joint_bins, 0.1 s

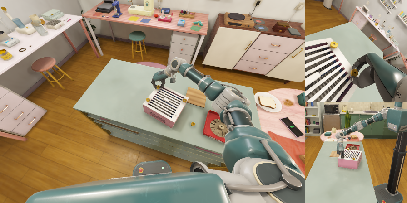R joints 56 31 -62 65 90 -61 -56, 619 -90 133, 0 0 -100, 27 96 0, 19, tips 14 28 124, 24 61 126, 6 62 125, -10 40 60, -21 39 54. Torso joints 831. Base. Head -5 58. Camera 123 -10 738, 53 -4 -85, -9 -100 0

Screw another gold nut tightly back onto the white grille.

124 133 126 144 99 140 179 10 128 128 128 128 128 128 128 128 128 128 128 128 128 129 127 128 128 128 128 128 128
